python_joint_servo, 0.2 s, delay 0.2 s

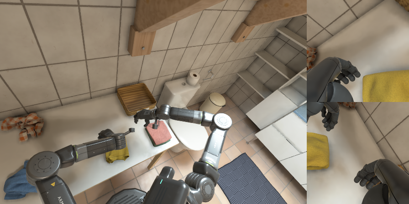R joints 119 58 -124 109 92 -36 10, 496 -213 118, 1 2 -100, 76 65 2, 45, tips 15 17 125, 21 76 126, 4 77 125, -12 78 121, -28 79 109. L joints 103 15 -108 105 58 -83 110, 480 7 77, -2 0 -100, -97 -23 2, 63, tips 15 -8 125, 21 -86 126, 4 -86 125, -12 -86 122, -28 -88 109. Torso joints 249. Base. Camera 108 147 994, 45 -46 -76, -48 -85 23
right.servo_j([2.072, 1.013, -2.158, 1.910, 1.610, -0.632, 0.170])
right.gripper.move(0.045)
right.move_thumb(0.015, 0.017, 0.125)
right.move_index(0.021, 0.076, 0.126)
right.move_middle(0.004, 0.077, 0.125)
right.move_ring(-0.012, 0.078, 0.121)
right.move_little(-0.028, 0.079, 0.109)
left.servo_j([1.789, 0.257, -1.886, 1.840, 1.016, -1.448, 1.917])
left.gripper.move(0.063)
left.move_thumb(0.015, -0.008, 0.125)
left.move_index(0.021, -0.086, 0.126)
left.move_middle(0.004, -0.086, 0.125)
left.move_ring(-0.012, -0.086, 0.122)
left.move_little(-0.028, -0.088, 0.109)
torso.move(0.249)
base.move(0.000, 0.000, 0.000)

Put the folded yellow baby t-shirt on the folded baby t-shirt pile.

right.servo_j([2.064, 0.934, -2.168, 1.932, 1.474, -0.637, 0.425])
right.move_thumb(0.015, 0.016, 0.125)
right.move_index(0.021, 0.077, 0.126)
right.move_middle(0.004, 0.076, 0.125)
right.move_ring(-0.012, 0.077, 0.121)
right.move_little(-0.028, 0.080, 0.109)
left.servo_j([1.795, 0.342, -1.896, 1.868, 0.982, -1.284, 1.687])
left.gripper.move(0.054)
left.move_thumb(0.015, -0.014, 0.125)
left.move_index(0.021, -0.082, 0.126)
left.move_middle(0.004, -0.082, 0.125)
left.move_ring(-0.012, -0.083, 0.122)
left.move_little(-0.028, -0.084, 0.109)
